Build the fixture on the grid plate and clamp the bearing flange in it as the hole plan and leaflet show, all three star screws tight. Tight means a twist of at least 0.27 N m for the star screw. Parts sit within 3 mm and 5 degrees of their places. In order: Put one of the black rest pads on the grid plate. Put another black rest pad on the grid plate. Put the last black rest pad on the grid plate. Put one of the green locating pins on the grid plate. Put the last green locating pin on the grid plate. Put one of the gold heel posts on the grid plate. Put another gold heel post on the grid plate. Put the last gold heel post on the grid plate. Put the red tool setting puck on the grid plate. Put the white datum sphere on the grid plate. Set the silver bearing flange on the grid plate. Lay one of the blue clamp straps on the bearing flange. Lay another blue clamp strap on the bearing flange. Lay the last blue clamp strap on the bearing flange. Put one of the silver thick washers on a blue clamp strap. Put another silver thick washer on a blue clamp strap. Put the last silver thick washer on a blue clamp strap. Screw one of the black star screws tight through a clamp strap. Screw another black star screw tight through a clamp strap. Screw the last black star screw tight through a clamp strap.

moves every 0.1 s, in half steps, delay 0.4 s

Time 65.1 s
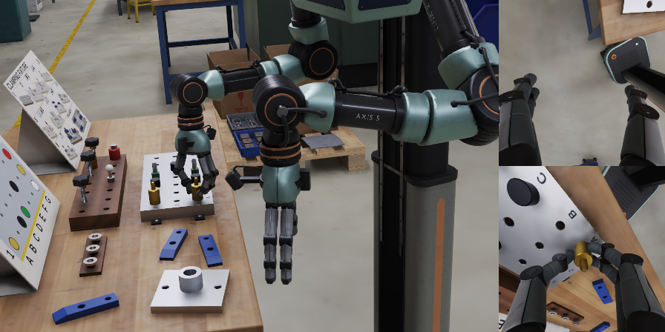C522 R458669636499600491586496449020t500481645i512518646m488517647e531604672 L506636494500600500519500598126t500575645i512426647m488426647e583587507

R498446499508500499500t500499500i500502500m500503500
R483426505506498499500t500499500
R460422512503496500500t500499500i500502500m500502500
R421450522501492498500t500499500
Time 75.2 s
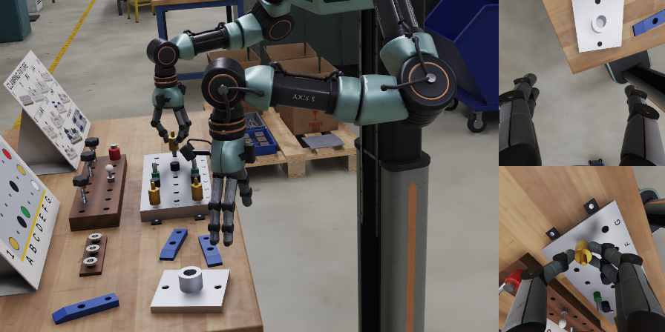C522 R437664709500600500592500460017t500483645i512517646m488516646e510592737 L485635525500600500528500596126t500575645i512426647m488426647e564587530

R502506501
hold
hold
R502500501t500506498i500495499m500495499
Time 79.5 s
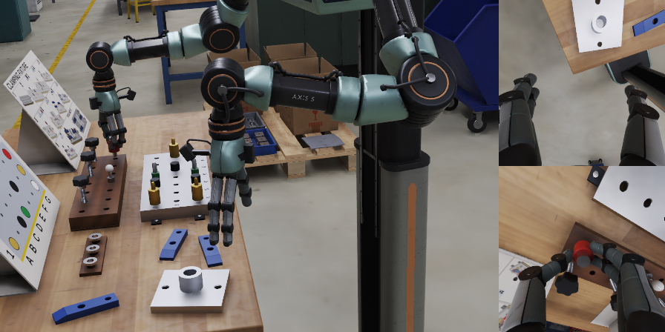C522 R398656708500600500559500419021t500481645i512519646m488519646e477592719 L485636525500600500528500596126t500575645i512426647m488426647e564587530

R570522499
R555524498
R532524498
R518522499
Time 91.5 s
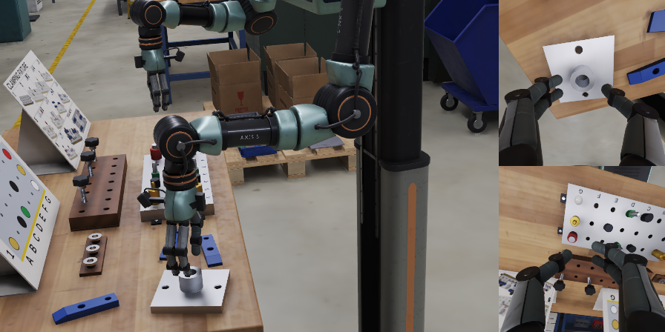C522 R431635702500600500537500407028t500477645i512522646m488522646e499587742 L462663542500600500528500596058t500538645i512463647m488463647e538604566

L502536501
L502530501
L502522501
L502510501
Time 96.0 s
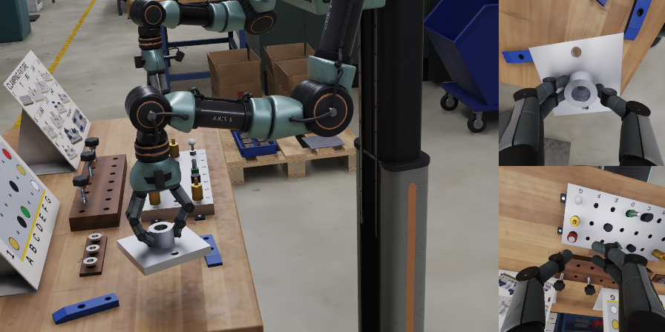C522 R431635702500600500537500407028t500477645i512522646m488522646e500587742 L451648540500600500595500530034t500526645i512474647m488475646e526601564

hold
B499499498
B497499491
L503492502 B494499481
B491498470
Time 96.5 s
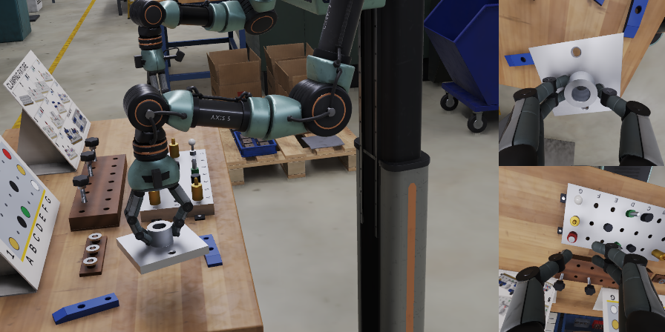C522 R431635702500600500537500407028t500477645i512522646m488522646e500587742 L451648540500600500596500529034t500526645i512474647m488475646e526601564

B488497460
B485496451
R505498504 B482496443
B480496436
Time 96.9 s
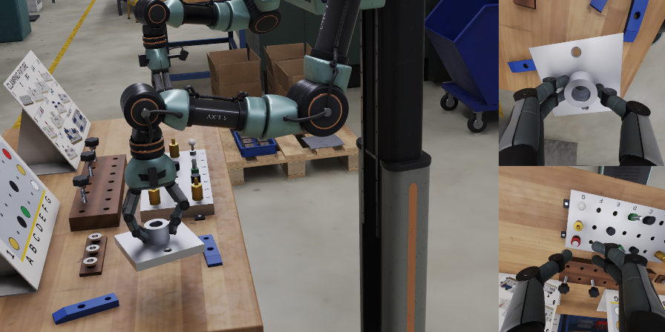C522 R436635708500600500532500405028t500477645i512522646m488522646e507587746 L447648546500600500597500525034t500526645i512474647m488475646e525601566

B479496430
B477495424
B476495421
B474495418
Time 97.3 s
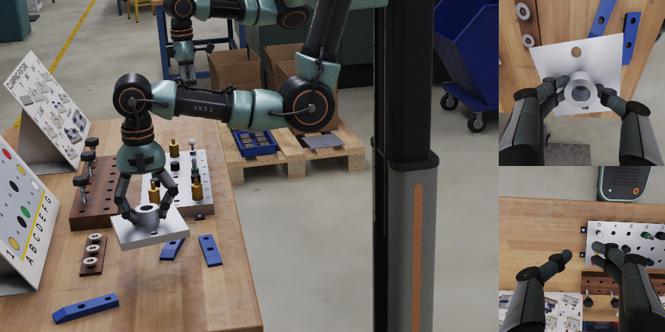C522 R459635732500600500514500401028t500477645i512522646m488522646e531587754 L439648571500600500600500506034t500526645i512474647m488475646e519601574

B474495415
B475495417
B475496420
B476496422
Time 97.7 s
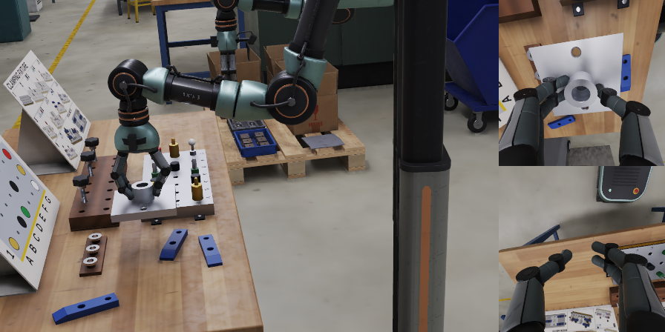C522 R492635755500600499490499400029t500477645i512522646m488522646e566587759 L435648602500600500598500483034t500526645i512474647m488475646e514601587

B477495426
L501494496502500501500 B479495431
B481496440
B484497447
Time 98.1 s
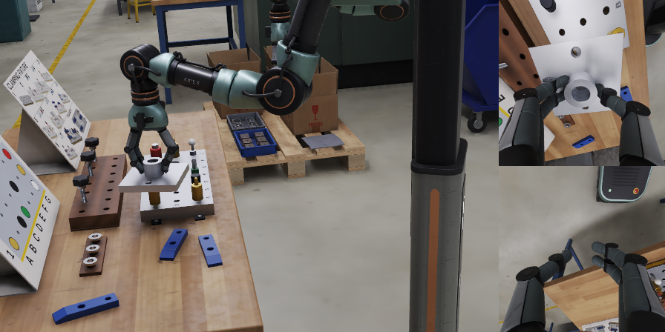C522 R525635768500600499470499405029t500477645i512522646m488522646e603587756 L438648630500600500593500463034t500526645i512474647m488475646e512601601

B486497455
B489498464
B492498474
B496499484
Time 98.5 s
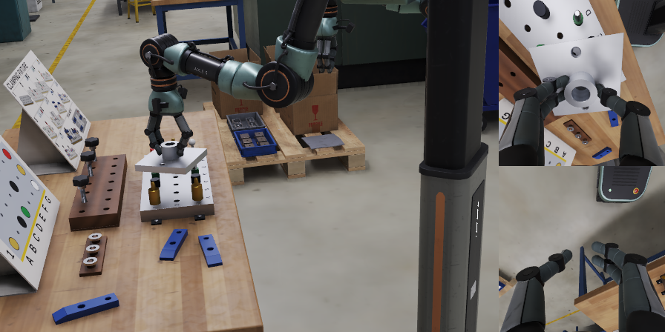C522 R559635774500600499451499413029t500477645i512522646m488522646e631587747 L447648656500600500584500445034t500526645i512474647m488475646e513601611

hold
hold
hold
hold
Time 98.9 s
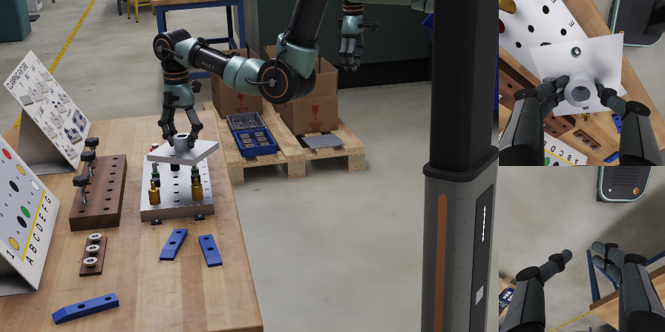C522 R570635774500600500446499416029t500477645i512522646m488522646e642587742 L450648664500600500580501440034t500526645i512474647m488475646e513601616

hold
hold
hold
hold
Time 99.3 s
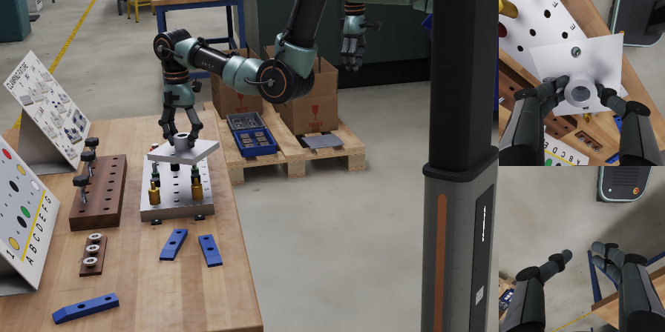C522 R570635774500600499446500416029t500477645i512522646m488522646e642587742 L450648664500600500580500439034t500526645i512474647m488475646e513601616

hold
L500494500500506500500
L499494502500516500500
L495494503500526500500
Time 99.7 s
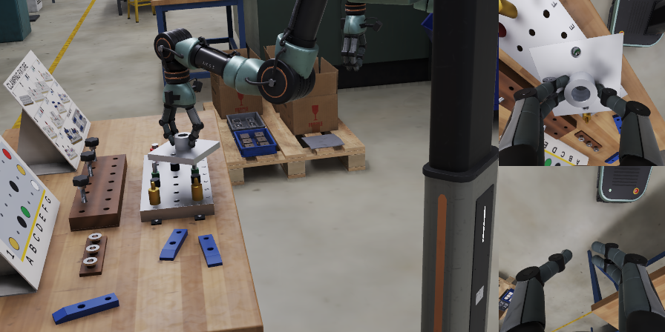C522 R570635774500600500446500416029t500477645i512522646m488522646e642587742 L450648664500600500580500439034t500526645i512474647m488475646e513601616

L492496507500534500500
L490496510502544501500
L486498512502552501500
L483498515500558500500
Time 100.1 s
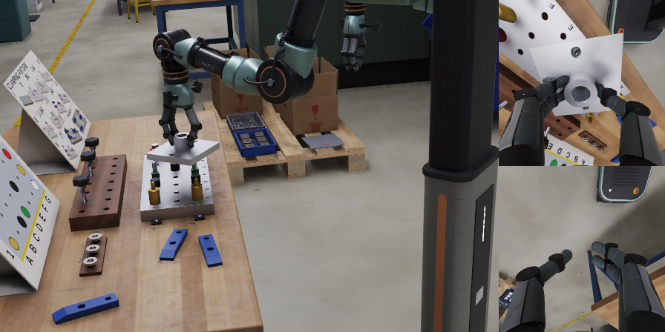C522 R570635774500600500446500416029t500477645i512522646m488522646e642587742 L449648665500600500573500431034t500526645i512474647m488475646e513601617

L484500513500560500500
L484500513502556501500
L487504510500552500500
L488502508500546500500
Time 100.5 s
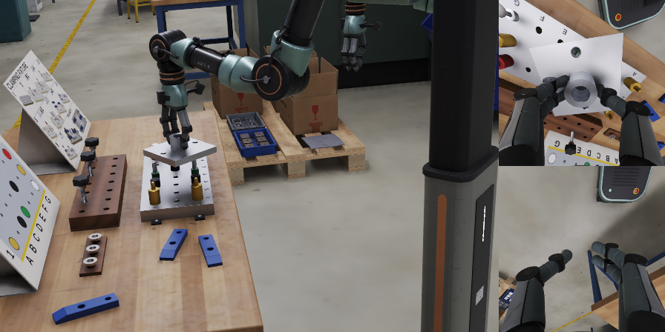C522 R570635774500600500446500416029t500477645i512522646m488522646e642587742 L446650668500600500538500408034t500526645i512474647m488475646e510599620

L492504507500536500500
L493504505502526501500
L498504503502518501500
L500500500500510500500
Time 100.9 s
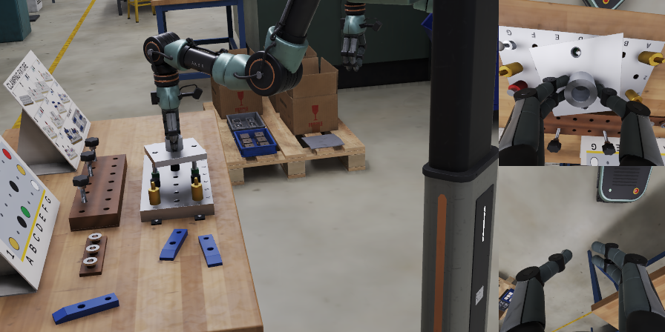C522 R570635774500600500446500416029t500477645i512522646m488522646e642587742 L443652670501600500503500400034t500526645i512474647m488475646e507598623

hold
hold
hold
hold
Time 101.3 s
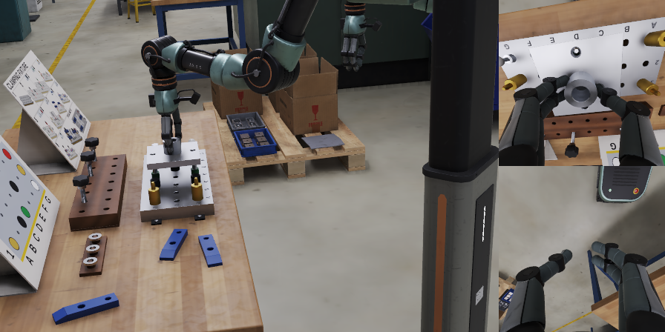C522 R570635774500600500446500416029t500477645i512522646m488522646e643587742 L442654671501600501492501400034t500526645i512474647m488475646e506597624

hold
hold
L501492496
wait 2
L503492500
hold
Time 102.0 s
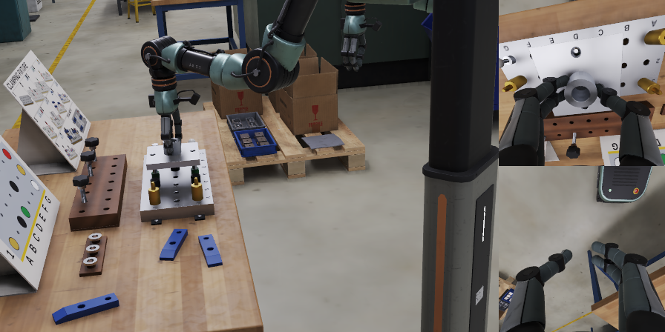C522 R570635774500600500446500416029t500477645i512522646m488522646e643587742 L441654671501600500491500400034t500526645i512474647m488475646e506597624

L502494501
L502496504
L503502502
L503508500
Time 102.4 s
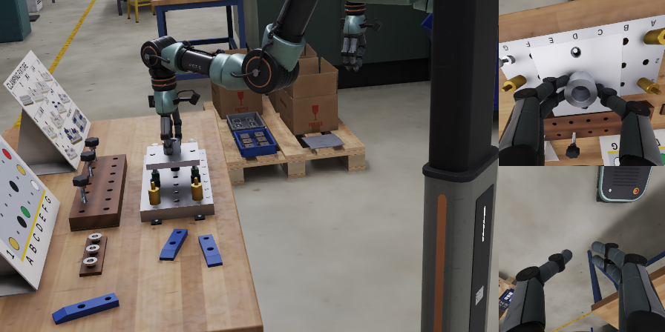C522 R570635774500600500446500416029t500477645i512522646m488522646e643587742 L442654671501600500492500400034t500526645i512474647m488475646e506597624

L502510497
L501512498
L501512498
L501512498
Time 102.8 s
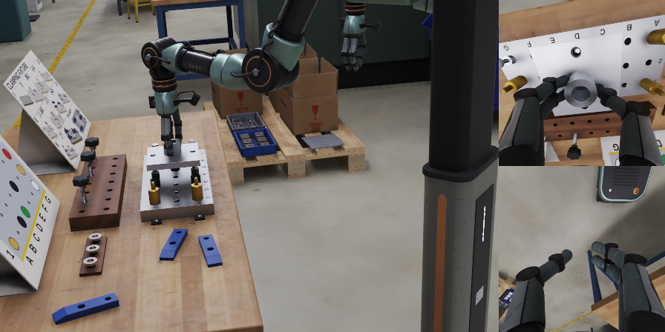C522 R570635774500600500446500416029t500477645i512522646m488522646e642587742 L442656672501600500492500400034t500526645i512474647m488475646e506597624

L501510498
L501508498
hold
hold
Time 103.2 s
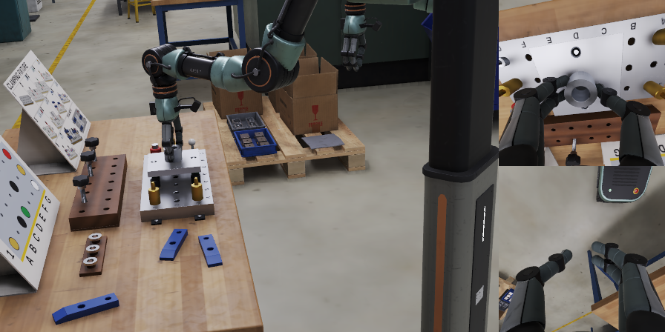C522 R570635774500600500446500416029t500477645i512522646m488522646e643587742 L441660672501600500492500400034t500526645i512474647m488475646e506597625

hold
L501500498t500482494i500516495m500514496
Lt500494499i500505499m500505499
Lt500501500i500499500m500499500
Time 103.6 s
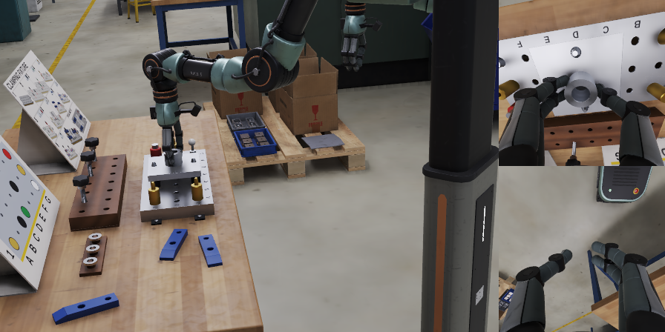C522 R570635774500600500446500416029t500477645i512522646m488522646e642587742 L441661672501600501492501400034t500526645i512474647m488475646e506597625

L501498498t500502500i500498500m500498500
Lt500503500i500497500m500497500
L502494497t500503500i500496500m500496500
L502472497t500510500i500490500m500490500
L503450493500502500500t500508500i500492500
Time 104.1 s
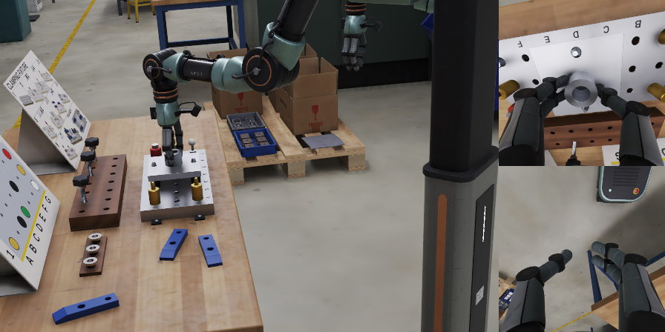C522 R570635774500600500446500416029t500477645i512522646m488522646e642587742 L441661672500600501492501400037t500528645i512473647m488474646e506597625

L503438474500512500500
L506444448500528500500
L509472412500550500500
L510504385500566500500
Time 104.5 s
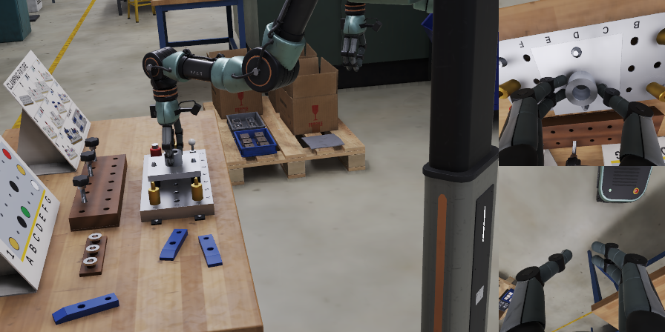C522 R570635774500600500446500416029t500477645i512522646m488522646e642587742 L441658672501600501491501400050t500534645i512467647m488468646e506597624

L510524369500574500500
L510528372500574500500
L511530371498574499500
L512528374498574499500
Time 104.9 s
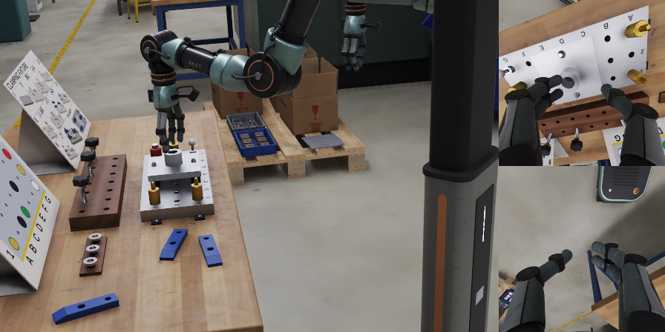C522 R570635774500600499446499416029t500477645i512522646m488522646e642587742 L443649659500600500466500406057t500538645i512464647m488463646e507599608

L512530374500576500500
L511530378501574498500
L511532378500570500500
L510532388500566500500
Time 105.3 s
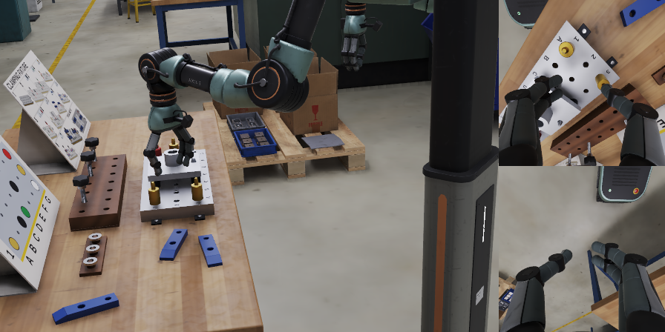C522 R570635774500600500446500416029t500477645i512522646m488522646e642587742 L445656629500600500418500443057t500538645i512463647m488463646e509595581

L509528405500556500500
L507524424500544500500
L505520445500532500500
L505516465500522500500
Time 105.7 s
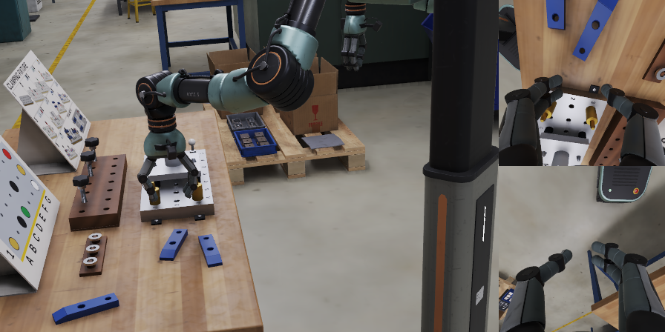C522 R570635774500600500446500416029t500477645i512522646m488522646e642587742 L447662607500600500401500484057t500538645i512463647m488463646e509583560

L504508483
L503502493500504500500
hold
hold
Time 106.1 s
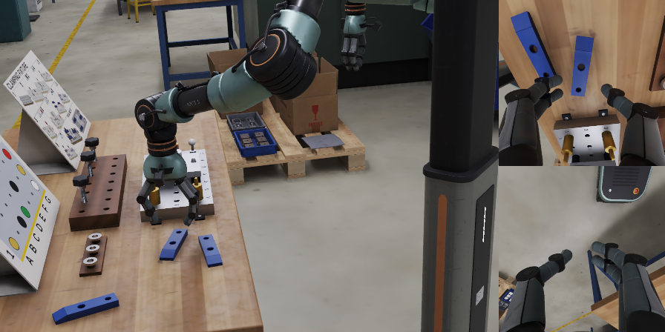C522 R570635774500600500446500416029t500477645i512522646m488522646e642587742 L448668592501600500401501514057t500538645i512463647m488463646e509577554

hold
hold
L502500501
L503500502
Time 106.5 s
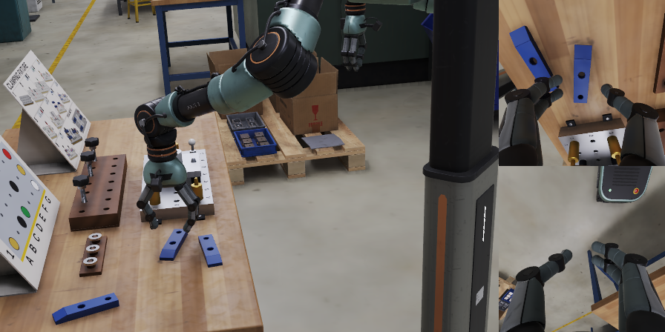C522 R570635774500600500446500416029t500477645i512522646m488522646e642587742 L448668591501600500401501517057t500538645i512463647m488463646e510577553

hold
hold
hold
L501514498
L501530498
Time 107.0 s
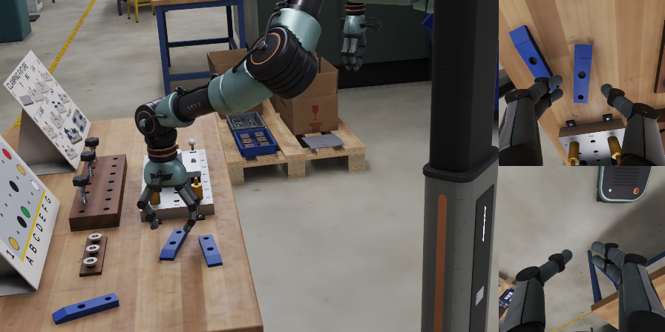C522 R570635774500600500446500416029t500477645i512522646m488522646e642587742 L448669591501600500401501517057t500538645i512463647m488463646e510578554

L501536498
L501532498
L504526498
L503518500
L503510500
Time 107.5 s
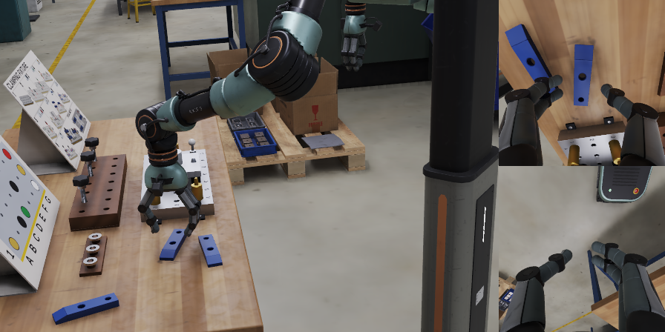C522 R570635774500600500446500416029t500477645i512522646m488522646e642587742 L448674591501600500401501517057t500538645i512463647m488463646e511581557

L501502498
hold
hold
hold
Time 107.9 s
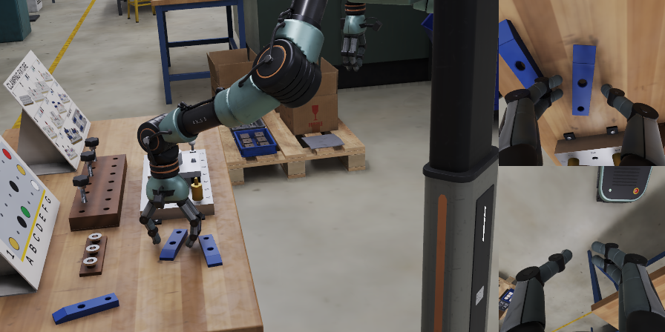C522 R570635774500600500446500416029t500477645i512522646m488522646e642587742 L448678591501600500401501517057t500538645i512463647m488463646e512584560

Lt500496500i500504500m500504500
L501496498t500488500i500512500m500512500
Lt500488500i500512500
L501498498t500488500i500512500m500512500
Lt500488500i500512500m500512500
Lt500494499i500505499m500504499
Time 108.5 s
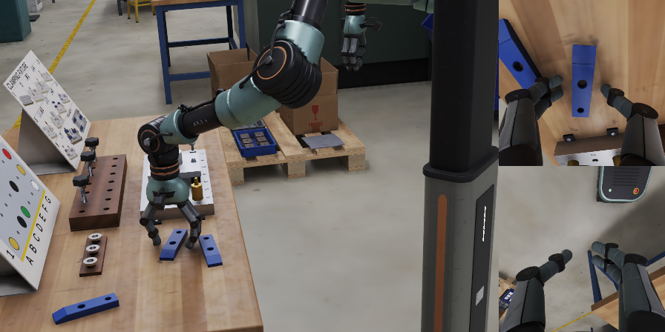C522 R570635774500600500446500416029t500477645i512522646m488522646e642587742 L448678591501600500401501517050t500534645i512467647m488467646e512584560

Lt500487495i500511496m500510497
Lt500479490i500517493m500516494
Lt500477489i500518493m500517493
L503492500t500477490i500519494m500518494
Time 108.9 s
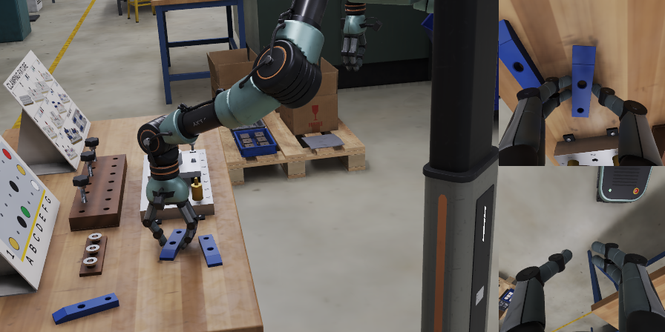C522 R570635774500600500446500416029t500477645i512522646m488522646e642587742 L448678591501600500401501517027t500522646i512479647m488478647e512584560

L502472501i500519493
L500450510
L499436543500496500500
L496432579500492500500
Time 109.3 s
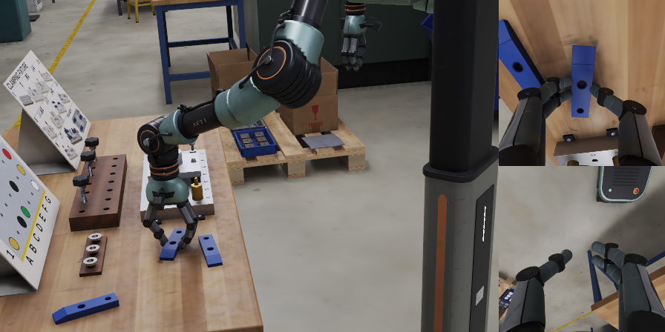C522 R570635774500600500446500416029t500477645i512522646m488522646e642587742 L448678591501600500401501517024t500520645i512479646m488479646e512584560

L492440609502490501500
L491454621500492500500
L491464626500492500500
L492470625500490500500
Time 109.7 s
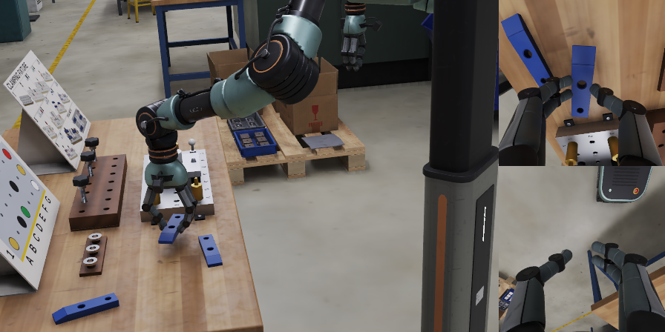C522 R570635773500600500446500416029t500477645i512522646m488522646e642587742 L447667599501600500401501515024t500520645i512479646m488479646e510582558

L493476617500490500500
L494480610500492500500
L494484585500494500500
L498488557502496501500
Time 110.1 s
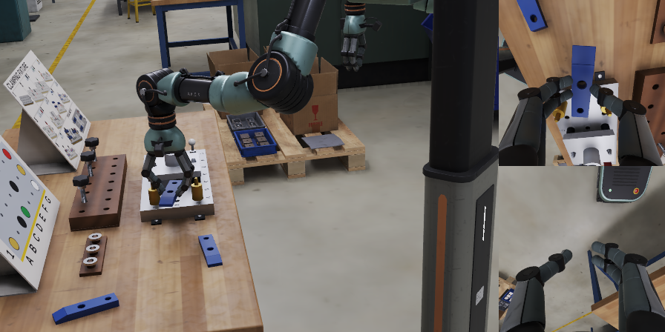C522 R570635774500600500446500416029t500477645i512522646m488522646e642587742 L445660625501600500400501508024t500520645i512479646m488479646e509594578

L499492527
hold
hold
hold
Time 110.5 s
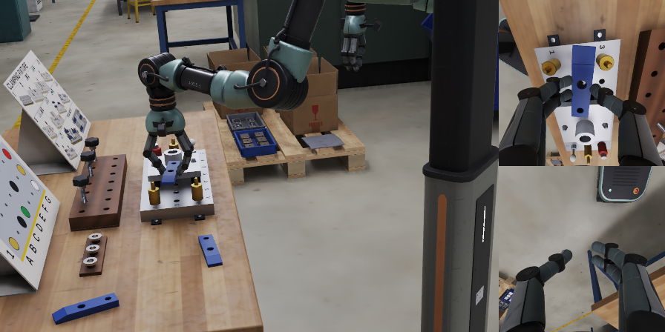C522 R570635774500600500446500416029t500477645i512522646m488522646e642587742 L443657644501600500400501503024t500520645i512479646m488479646e508599598

hold
hold
L502478507500498500500
L501458518
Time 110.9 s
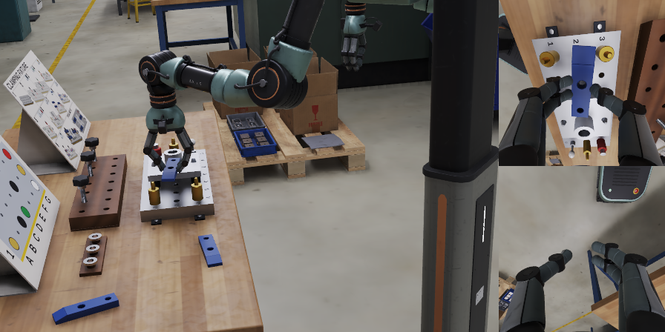C522 R570635774500600500446500416029t500477645i512522646m488522646e642587742 L443657644500600500400500503024t500520645i512479646m488479646e508599599

L496450550500496500500
L495458580500494500500
L493468605500492500500
L493478615500492500500
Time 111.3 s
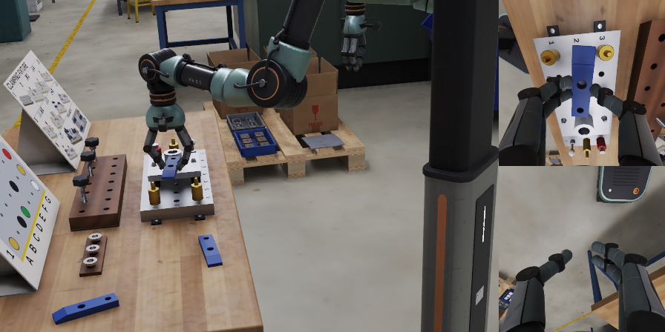C522 R570635774500600500446500416029t500477645i512522646m488522646e642587742 L443653646500600500400500502024t500520645i512479646m488479646e508599600

L492490619500492500500
L491500613500490500500
L493508602500490500500
L493514592502492501500
